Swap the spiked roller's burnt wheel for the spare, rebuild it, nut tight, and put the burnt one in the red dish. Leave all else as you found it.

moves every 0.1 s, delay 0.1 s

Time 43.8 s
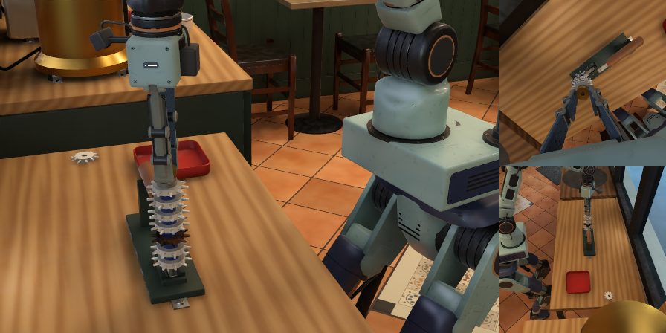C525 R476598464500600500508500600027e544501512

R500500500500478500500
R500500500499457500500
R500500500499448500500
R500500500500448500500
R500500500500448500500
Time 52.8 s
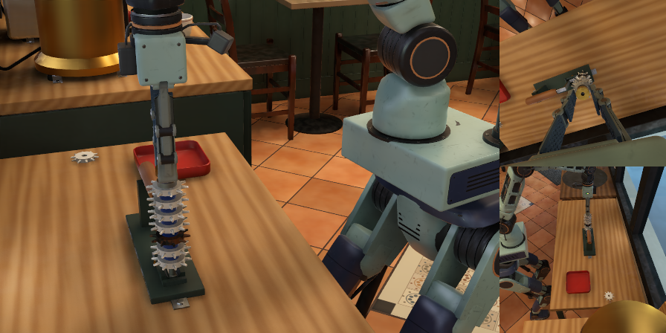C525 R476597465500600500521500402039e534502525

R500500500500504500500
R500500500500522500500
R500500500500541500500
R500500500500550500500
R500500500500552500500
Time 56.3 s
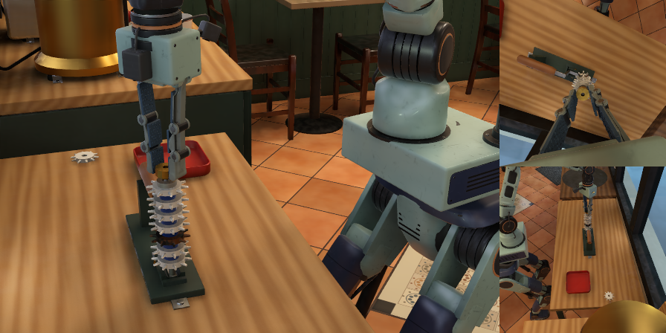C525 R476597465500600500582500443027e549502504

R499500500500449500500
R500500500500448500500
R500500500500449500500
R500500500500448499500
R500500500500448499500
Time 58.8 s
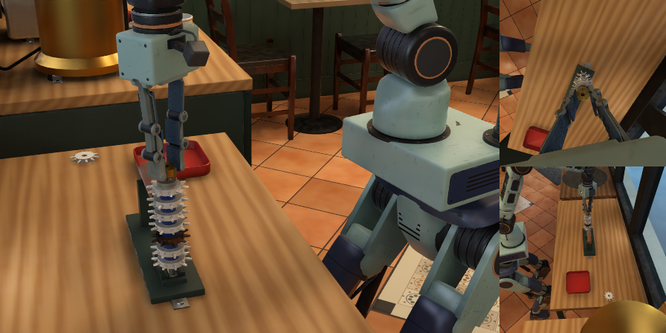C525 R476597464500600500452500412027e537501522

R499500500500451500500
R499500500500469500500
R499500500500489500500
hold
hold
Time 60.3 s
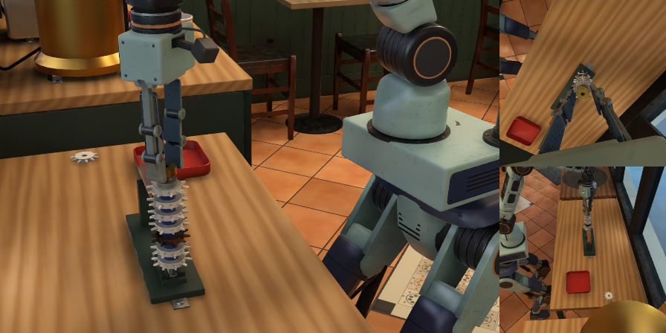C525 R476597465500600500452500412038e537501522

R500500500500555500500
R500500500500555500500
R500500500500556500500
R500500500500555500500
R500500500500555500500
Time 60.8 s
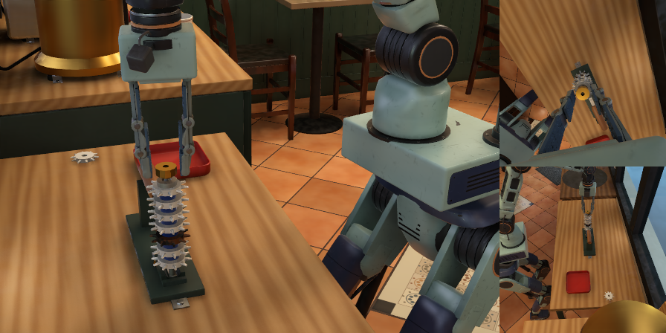C525 R476597465500600500400500497038e540501518

R500500500501555500500
R500500500501556500500
R500500500500556500500
R500500500500555501500
R500500501500555500500
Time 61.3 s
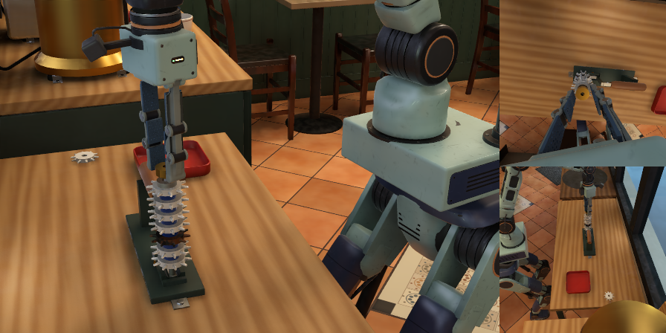C525 R476597465500600500448500585038e542500515

R501500500500555500500
R500500500501556500500
R500500500500555500500
R499500500500555501500
R500500500500556501500
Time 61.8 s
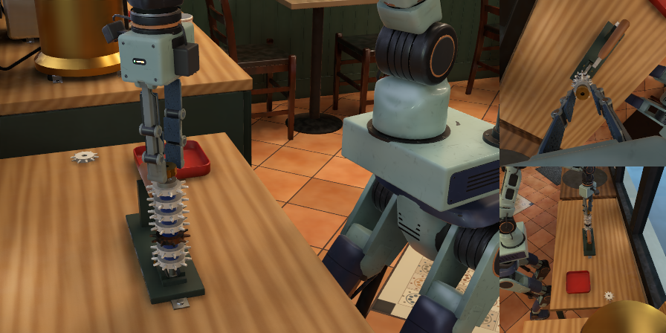C525 R476597465500600500547500588038e545501511

R500500500500555500500
R500500500500555500500
R500500500500555500500
R501500500500555500500
R500500500500555500500
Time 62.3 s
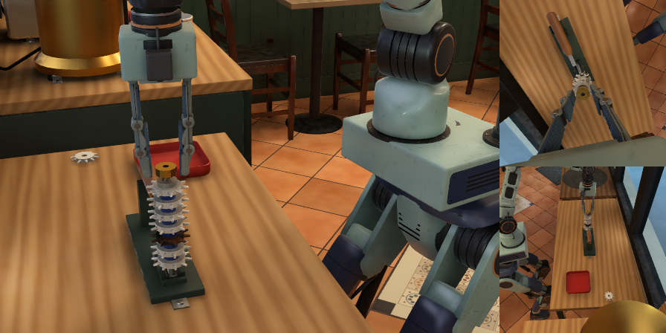C525 R476597465500600500600500503038e548501507

R500500500501545501462
R500500500501526501500
R500500500500510500500
hold
R499500500500488500500
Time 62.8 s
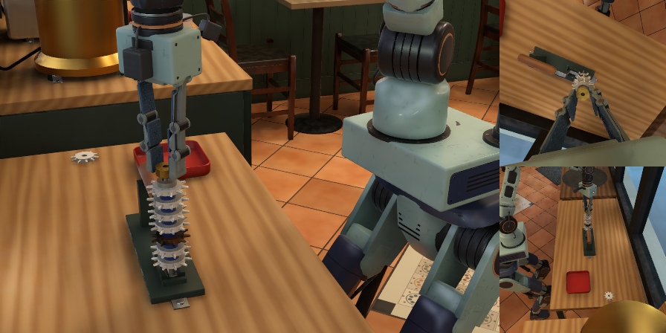C525 R476597464500600500581500442028e550502504

R500500500500465500500
R500500500500450500500
R500500500500445499500
R500500500500445499500
R500500500500444499500
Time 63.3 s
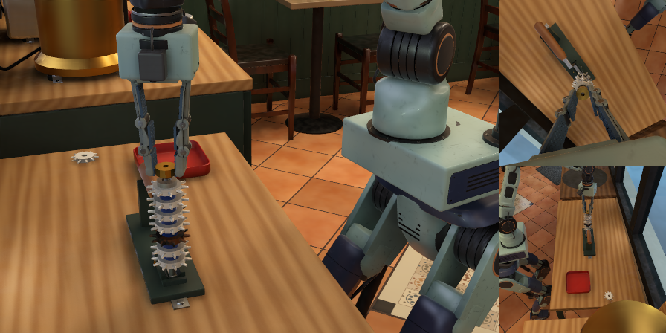C525 R476597465500600500600500503027e548501507

R500500500500444499500
R500500500500445499500
R500500500500444499500
R500500500500444499500
R500500500500444499500
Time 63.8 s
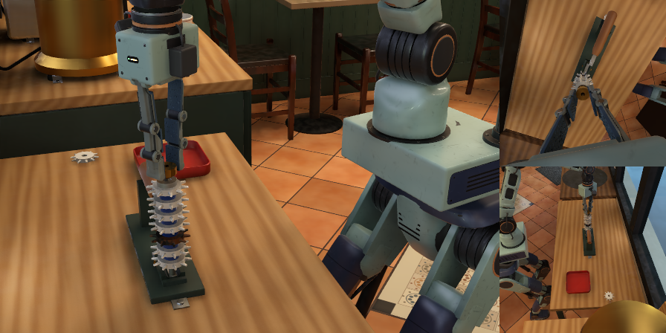C525 R476597465499600500548501588027e545500511

R501500500501444499500
R501500500501444499500
R501500501500444499500
R501500501500444500500
R501500501501445500500
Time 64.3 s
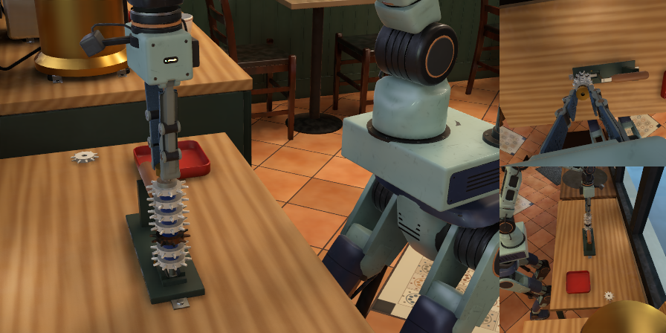C525 R476597464500600499448500585027e543500515

R500500501501445500500
R500500501500444500500
R500500501500444500500
R500500501500445500500
R500500501500445500500
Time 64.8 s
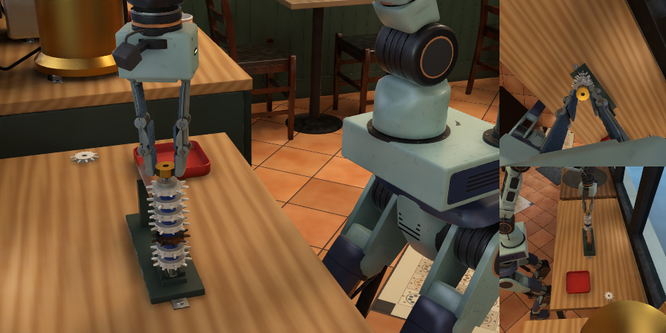C525 R476596464500600500400500498027e540501518

R500500501500444500500
R500500501500445500500
R500500501500445500500
R500500500500444500500
R500500500500444500500
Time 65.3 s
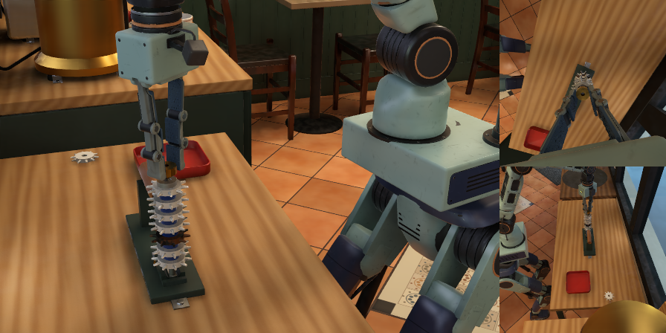C525 R476596465500600500452500412027e537501522

R499500500500457500500
R499500500500480500500
R499500500500495500500
hold
hold
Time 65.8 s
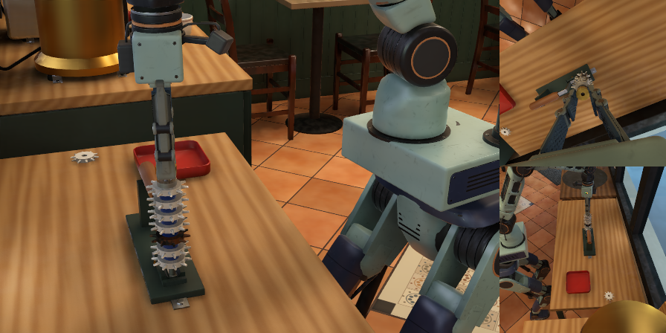C525 R476596465500600500510500401027e535502524

R500500500500500500511
hold
hold
hold
hold
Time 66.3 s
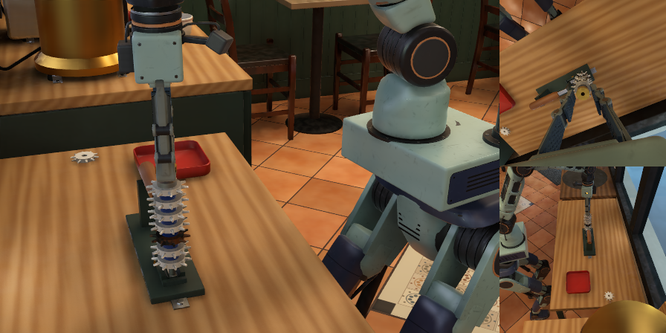C525 R476596465500600500510500401038e535502525

hold
R500500500500513500500
R500500500500535500500
R500500500500550500500
R500500500500555500500
R500500500500556500500
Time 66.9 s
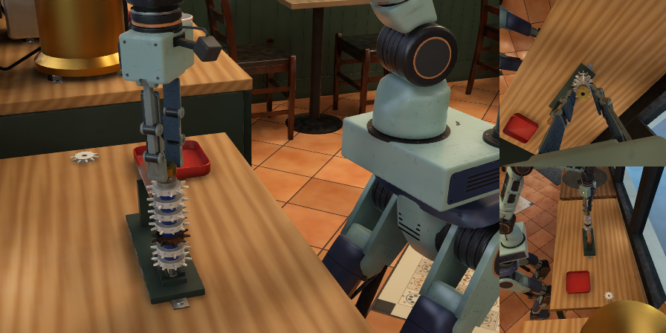C525 R476596465500600500457500410038e536501523

R500500500500555500500
R500500500501555500500
R500500500501556500500
R500500499500556500500
R500500500500556500500
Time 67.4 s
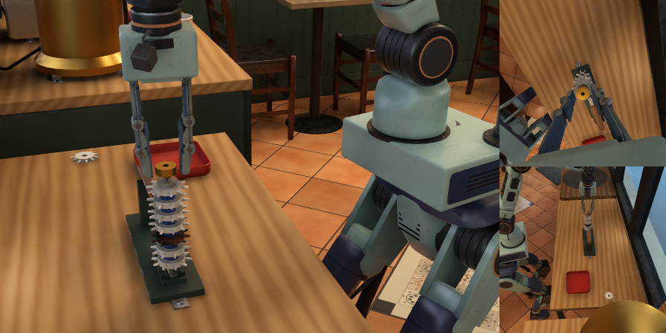C525 R476596465500600500400500492038e539501519

R500500501500555500500
R500500500500555500500
R500500500501556500500
R500500500501555500500
R500501500500555501500
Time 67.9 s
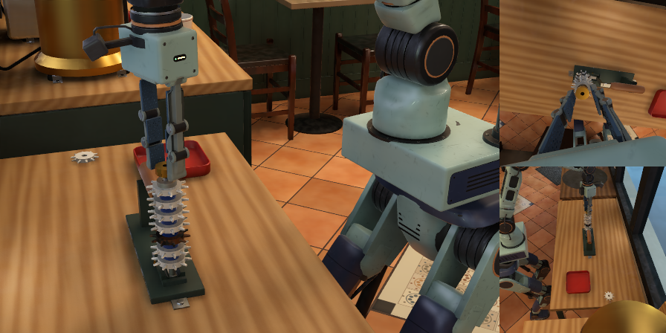C525 R476596465500600500444500583038e542500515

R500500500500555501500
R500500500500556500500
R500500500500556500500
R500500500500556500500
R500500500500555500500
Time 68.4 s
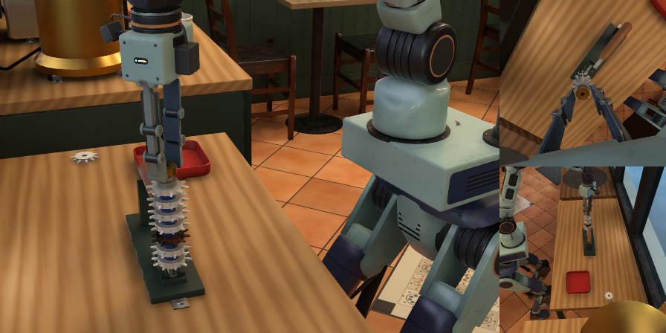C525 R476596465500600500543500590038e545500512

R500500500500555500500
R500500500500555501500
R500500500500555501500
R500500500500556500500
R500500500500556500500
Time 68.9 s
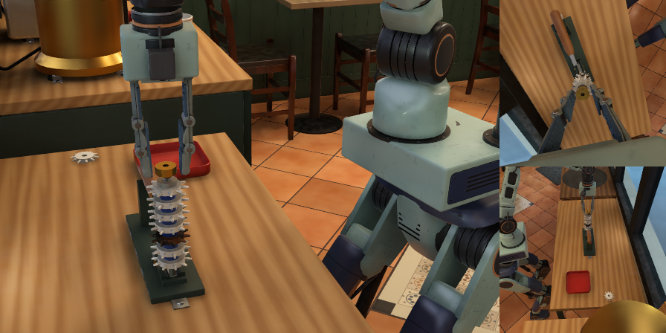C525 R476596465500600500600500508038e548501508

R500500500500555500500
R500500500500544500462
R500500500501526500500
R500500500501510500500
hold
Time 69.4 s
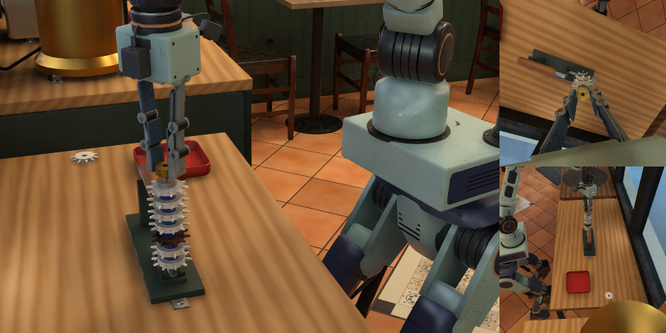C525 R476596464500600500578500438028e550502504

R500500501500488500500
R500500501500465500500
R500500501500449500500
R500499500500445500500
R500499500500445499500
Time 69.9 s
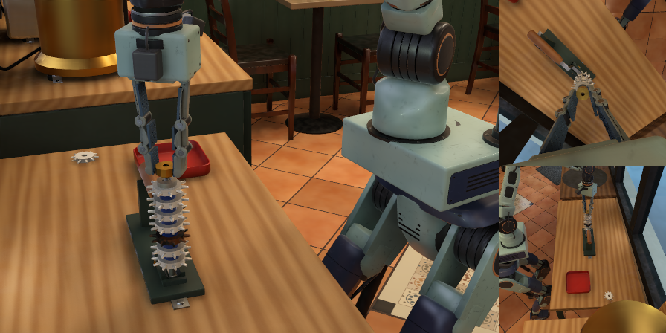C525 R476596465500600500599500487027e549501506

R500499500500445499500
R500499500500444499500
R500499500500445499500
R500499500500445499500
R500499500500444499500
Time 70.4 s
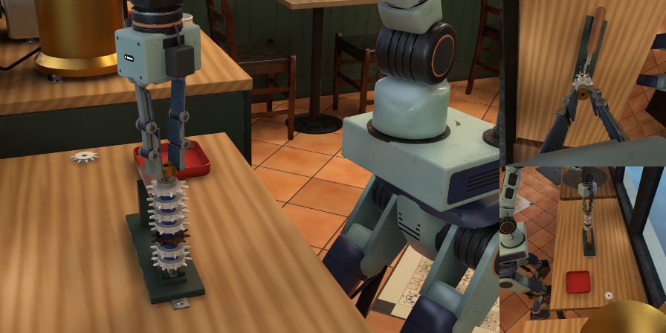C525 R476596465499600500561501579027e546500510

R500498500500444499500
R500498500500445499500
R500498500500445499500
R500498500501444500500
R501498501500445500500
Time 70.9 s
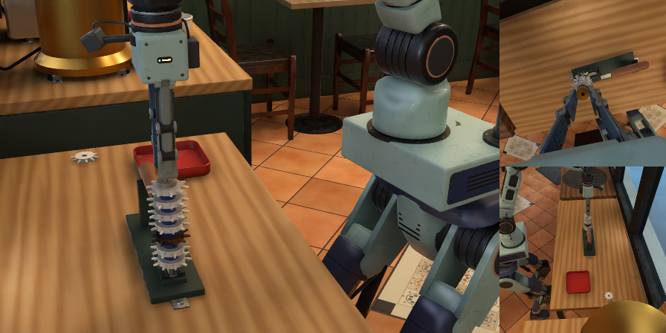C525 R476596464500600500462500593027e543500514

R500498501500444500500
R500497501501444500500
R500497501500445500500
R500497501500444500500
R500497501500444500500
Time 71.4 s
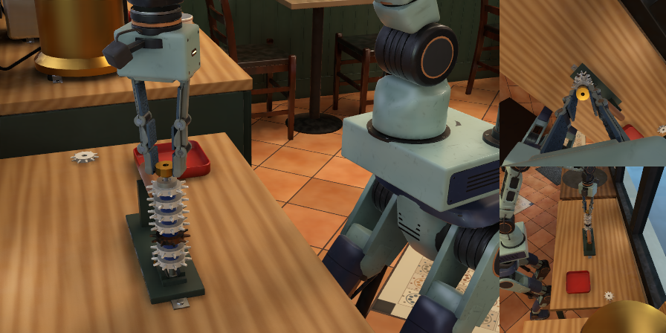C525 R476596464500600500401500514027e541500518

R500497501500444500500
R500496501500445500500
R500496501500445500500
R500496501500444500500
R500496500500444500500
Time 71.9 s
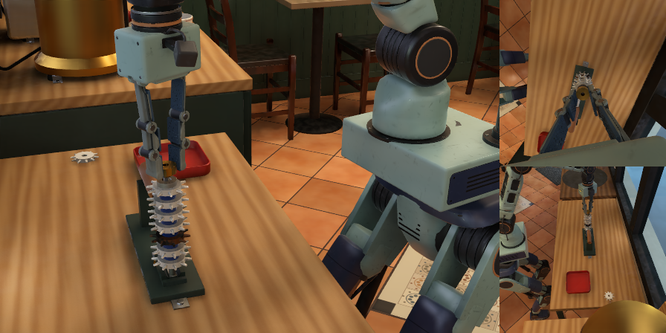C525 R476596464500600500438500421027e538501521

R500496500500445500500
R500496500500457500500
R500496500500478500500
R500498500
hold
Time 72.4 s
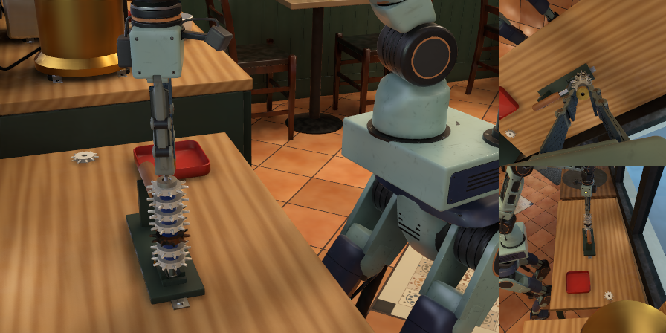C525 R476595465500600500505500400027e535501524

hold
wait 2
R501501500
R501501500
hold
hold
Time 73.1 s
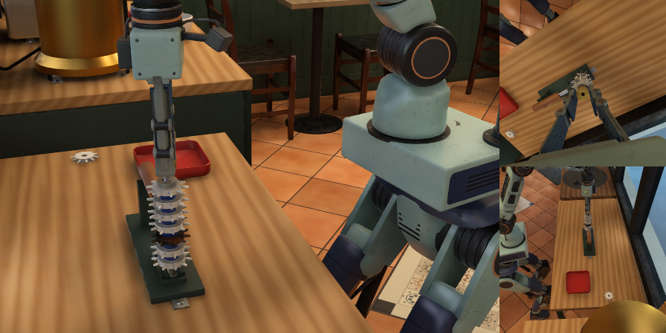C525 R476595465500600500505500400027e535501524

R500492500
R499484499500501500500
R492478495500507500500
R484478489500513500500
R476490484500517500500
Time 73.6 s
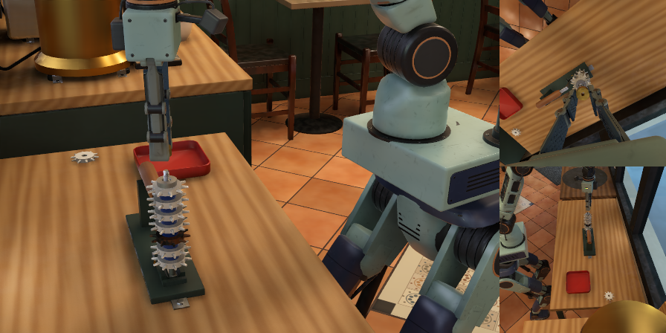C525 R474588463500600500497500400027e536501524

R471505481500518500500
R471519480500518500500
R475528483500519500500
R480533487500519501500
R483536489500518501500
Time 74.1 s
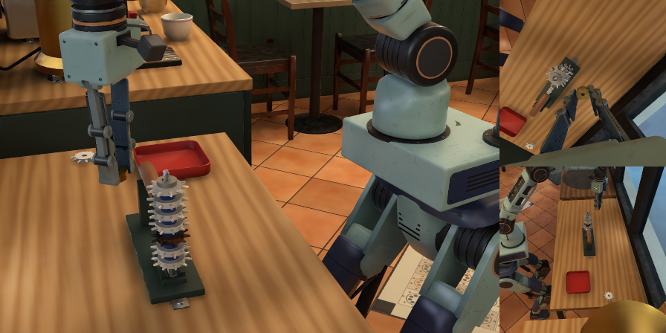C525 R460595454501600500464501407027e523512514

R487538491499518501500
R490539493499519501500
R493540495500518501500
R494540497500518501500
R496540497500518500500
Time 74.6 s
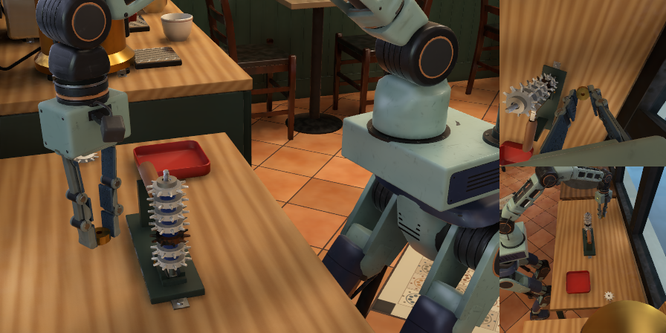C525 R454617450500600500434500425027e516522507

R497540498500518500500
R498541499500518500500
R499539499500517501500
R500530500500512501500
R501521500500507500500
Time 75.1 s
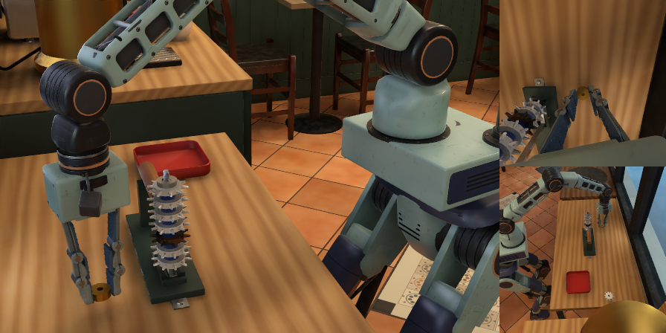C525 R452638448500600500413500450027e512531501

R500511501
R500506500
hold
hold
R500503500500500500518
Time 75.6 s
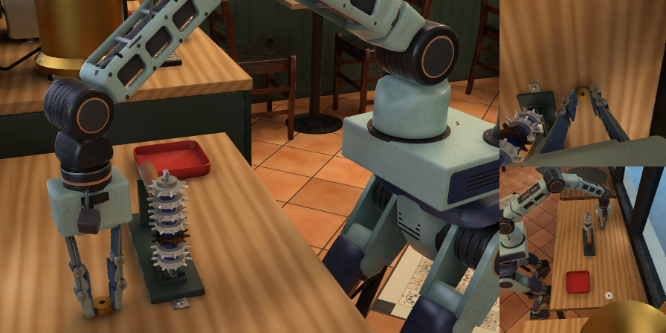C525 R452642449500600500411500454027e511533500

hold
hold
hold
hold
hold
R500495500
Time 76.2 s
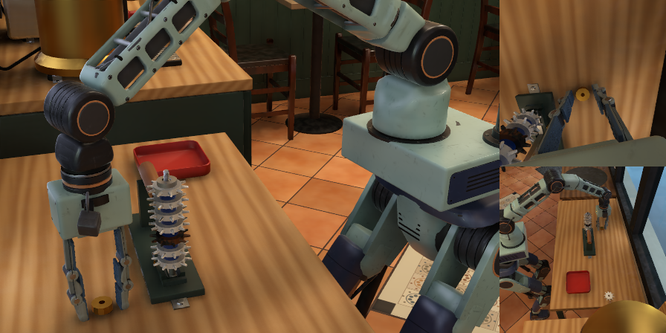C525 R452643449500600500411500454045e511533500

R500488500
R500475500500500500525
R500461500500502500500
R501451501500504500500
R503447502500504500500
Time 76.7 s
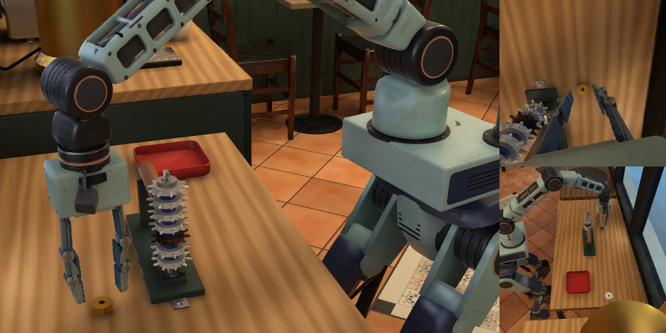C525 R452633449500600500411500455053e513529502

R505447504500504500500
R507447505500505499500
R511448508501505499500
R516450510501504500500
R522455514500504500500
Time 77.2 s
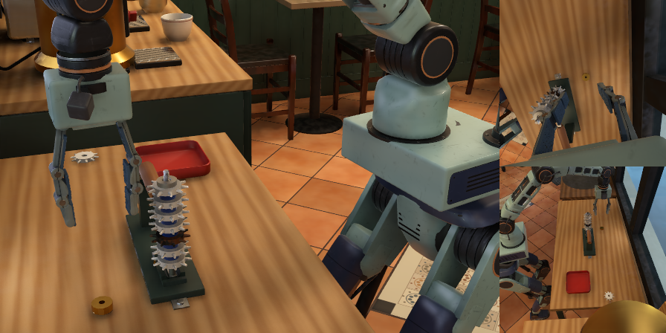C525 R456604451500600500407500463070e522517507

R529463520500504499500
R533479523500504499500
R535498523501504499500
R528513519501503499500
R516521511500503499500
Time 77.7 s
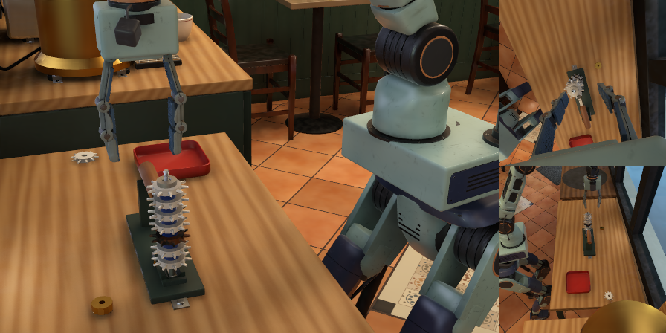C525 R472589462500600500405499470070e538502517

R506519504
R502512501
R500504500501500500500
R500501500
hold
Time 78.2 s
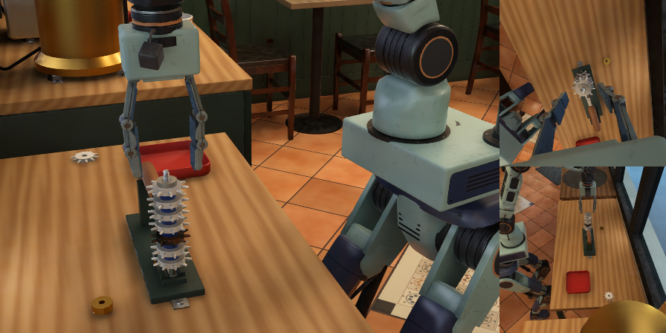C525 R476596465500600500404500473070e540500519

hold
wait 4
R499499500
hold
hold
hold
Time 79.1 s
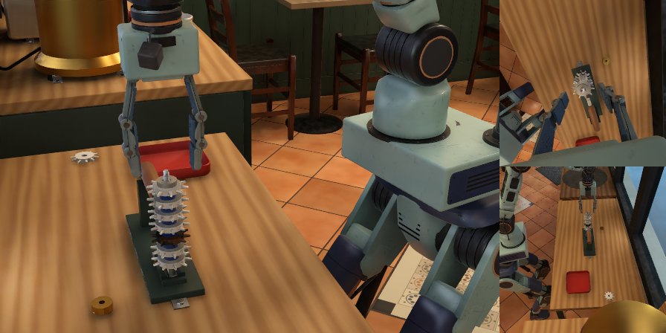C525 R476596465500600500404500473070e540501518

R500504499500498500500
R499510499500497500500
R499520499
R500527500
R500533500
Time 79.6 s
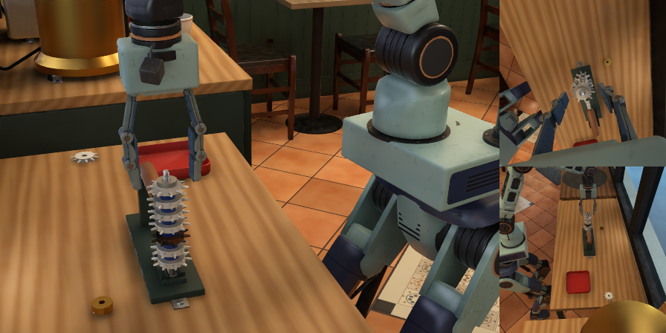C525 R476602464500600500405500470070e538501518

R500534500
R500529500
R500521500
R501513500
R500506500
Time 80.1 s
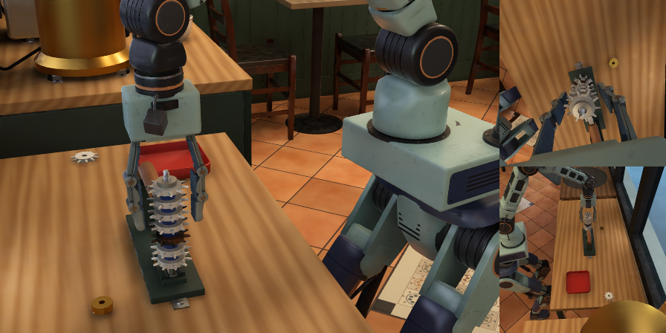C525 R476617464500600500405500470070e533505515

hold
hold
R500500500500500500476
hold
hold
hold
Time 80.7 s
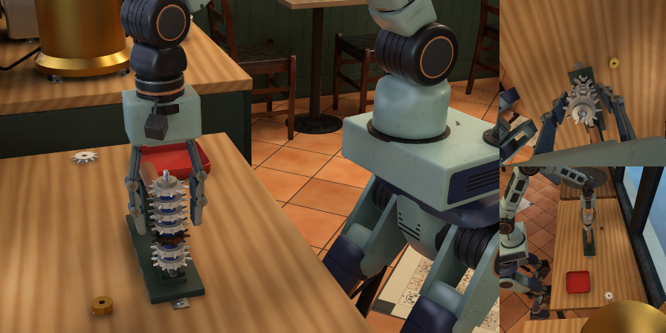C525 R476618464500600500405500470062e533505515

hold
hold
hold
hold
R500496500
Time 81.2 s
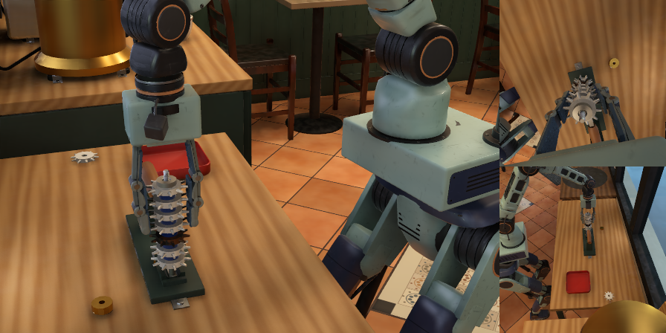C525 R476618464500600500405500470056e533505515

R500491500
R500482500
R500474500
R500468500
R500465500
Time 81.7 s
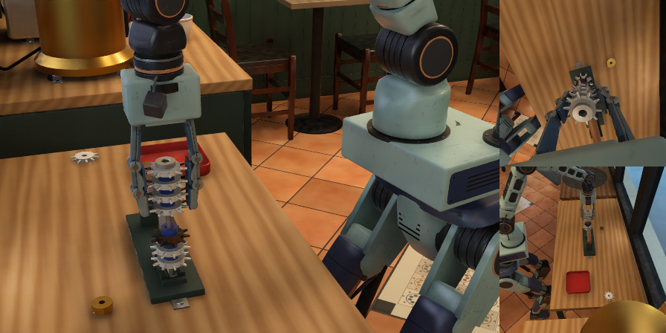C525 R476609464500600500405500470056e535504516

R499464500
R500464500
R501468498
R503473496
R507483491
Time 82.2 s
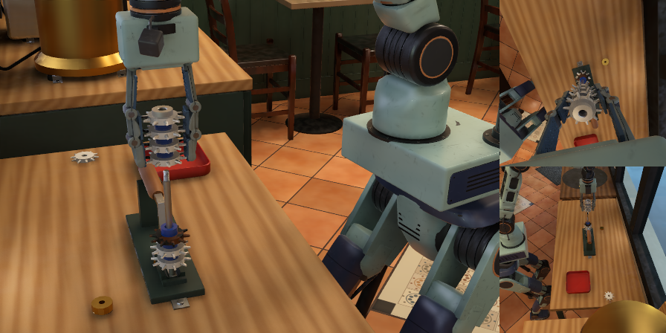C525 R476590464500600500405500470056e540500519

R512494487
R517506482
R520516479
R520525479
R519531481
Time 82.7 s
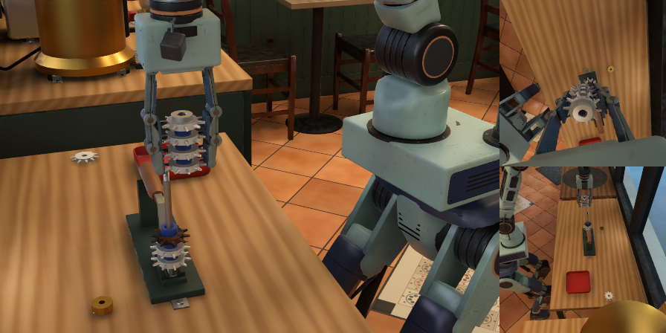C525 R484592455500600500405500470056e543500516

R517536483
R515538485
R513539487
R511539489
R508540492
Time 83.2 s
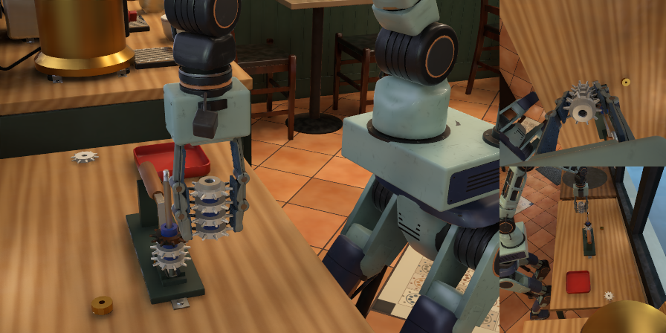C525 R492612447500600501405500470056e540503510

R507542494
R506541495
R504540496
R502535498
R501529499
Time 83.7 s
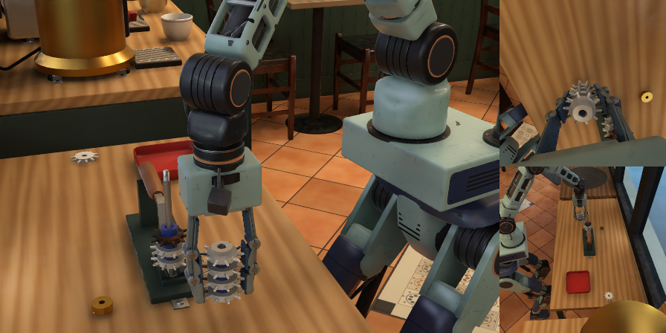C525 R495635444500600501405501470056e534510502

R501520500
R500513500
R500507500
R500504500
hold
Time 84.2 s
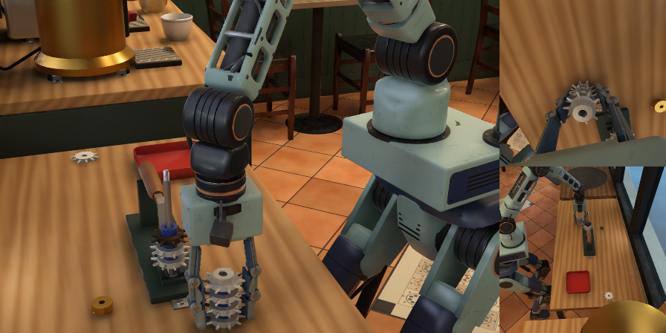C525 R496643443500600500405500470056e530515498

hold
R500502500500500500514
hold
hold
hold
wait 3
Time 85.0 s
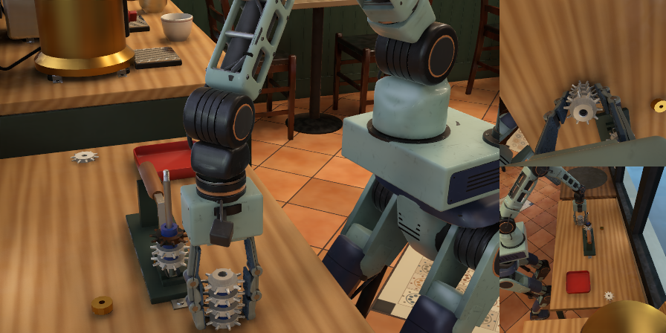C525 R495643443500600500405500470064e530515498

hold
R500497501
R500490501
R500478500
R500465499
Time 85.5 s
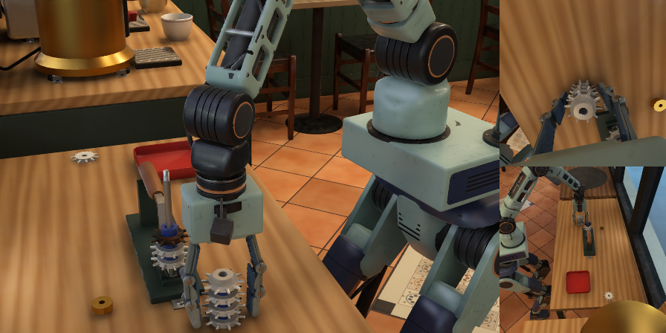C525 R496642444500600500405500470070e531514499

R499456500
R499453501
R494455506500500500480
R485461515
R475470524
